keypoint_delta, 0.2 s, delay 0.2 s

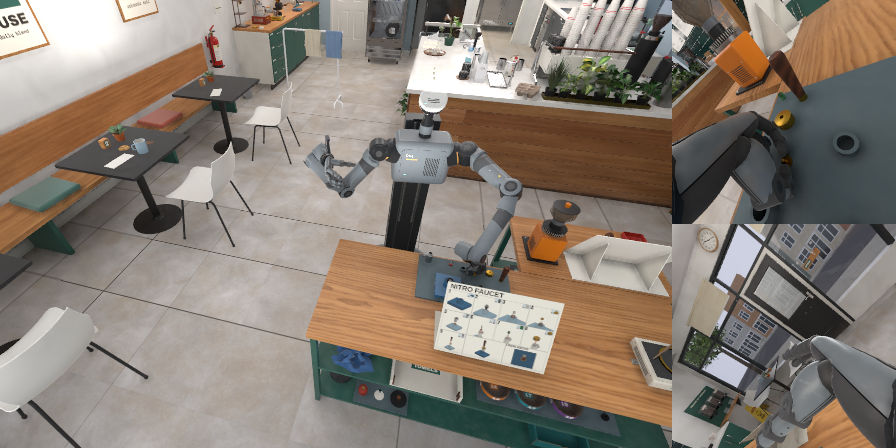R 48 800 1233, 86 -1 -51, -51 10 -86, 96, tips 17 -13 122, 29 106 123, 6 107 125, -18 107 121. L 698 1305 1092, 1 100 -1, -93 0 -37, 4, tips 18 -30 107, 25 -58 108, 6 -44 72, -13 -40 64. Base. Camera 1315, 0 67 75, 100 0 0

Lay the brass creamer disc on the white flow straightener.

R500500500 L500496500504500502496500498t500495499i500503499m500500496r500500496 B500500500
